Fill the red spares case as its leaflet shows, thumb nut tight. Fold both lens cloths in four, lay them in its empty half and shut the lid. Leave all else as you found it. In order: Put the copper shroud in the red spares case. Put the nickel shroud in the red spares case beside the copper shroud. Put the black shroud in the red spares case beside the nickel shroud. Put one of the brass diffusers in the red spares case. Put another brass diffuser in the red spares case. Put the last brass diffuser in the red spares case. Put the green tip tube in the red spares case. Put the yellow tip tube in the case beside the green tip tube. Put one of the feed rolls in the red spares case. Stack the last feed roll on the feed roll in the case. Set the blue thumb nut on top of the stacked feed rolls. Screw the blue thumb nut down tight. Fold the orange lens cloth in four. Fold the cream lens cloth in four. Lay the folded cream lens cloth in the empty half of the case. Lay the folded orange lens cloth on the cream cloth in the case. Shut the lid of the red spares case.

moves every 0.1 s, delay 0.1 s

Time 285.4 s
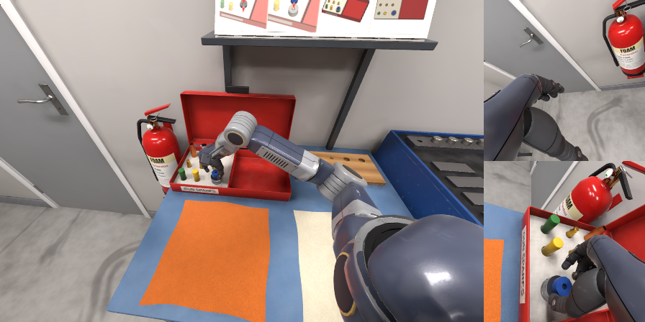C542 R473612352502600501419501559025t515518624i515573625m506544574r490540566l479539560e564592322 L379546297500600500541500409096t515512623i521394624m504394625r487393622l472396602e373558231 E476542

Rt500499500i500496500
Ri500495500
Ri500496500
Ri500495500
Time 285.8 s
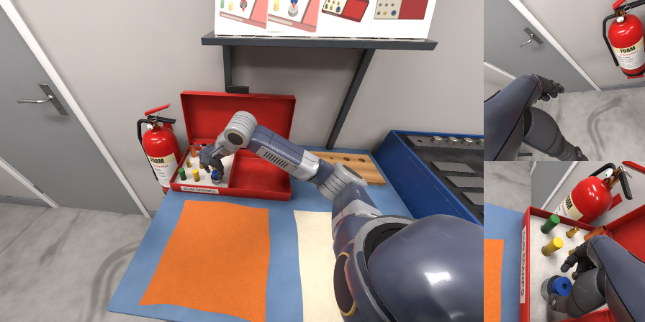C542 R473612352502600501419501559023t515517624i515568625m506544574r490540566l479539560e564592322 L379546297500600500541500409096t515512623i521394624m504394625r487393622l472396602e373558231 E476542

Ri500495500
Ri500495500
Ri500495500
Ri500495500
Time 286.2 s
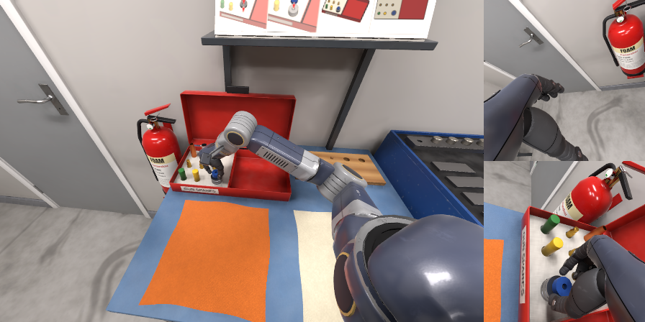C542 R473612352502600501419501559020t515517624i515562625m506544574r490540566l479539560e564592322 L379546297500600500541500409096t515512623i521394624m504394625r487393622l472396602e373558231 E476542

Ri501495500
Ri501495500
Ri501495500
Ri500495500
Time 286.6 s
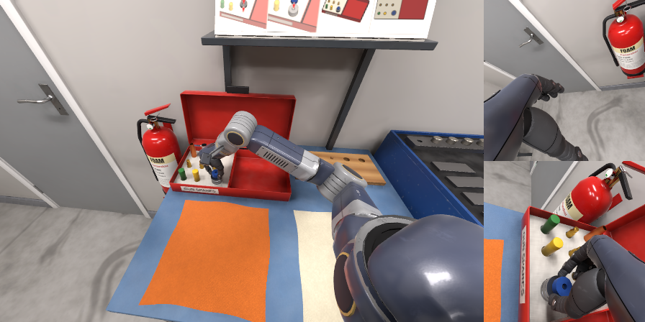C542 R473612352502600501419501559018t515517624i516557626m506544574r490540566l479539560e564592322 L379546297500600500541500409096t515512623i521394624m504394625r487393622l472396602e373558231 E476542

Rt500505500i500496499
Rt500510499i501493497m500500497r500500498l500500498
Rt500509499i501494497r500500497
Rm500500497l501500497
